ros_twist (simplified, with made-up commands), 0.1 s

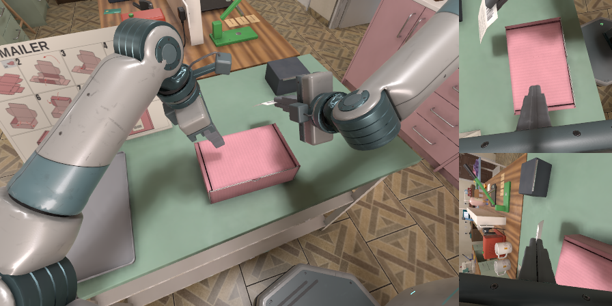R 588 -98 171, 79 -22 -57, -55 15 -82, 0. L 588 87 142, -6 -34 -94, -96 27 -3, 0. Base. Camera 305 245 552, 48 -32 -82, -56 -83 0

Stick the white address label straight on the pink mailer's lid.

right_twist: {linear: {x: -0.118, y: 0.208, z: -0.013}, angular: {x: 0.00, y: 0.00, z: 0.00}}
right_gripper: {position: 0.000}
left_twist: {linear: {x: 0.000, y: 0.000, z: 0.000}, angular: {x: 0.00, y: 0.00, z: 0.00}}
left_gripper: {position: 0.000}
cmd_vel: {linear: {x: 0.000, y: 0.000}, angular: {z: 0.00}}
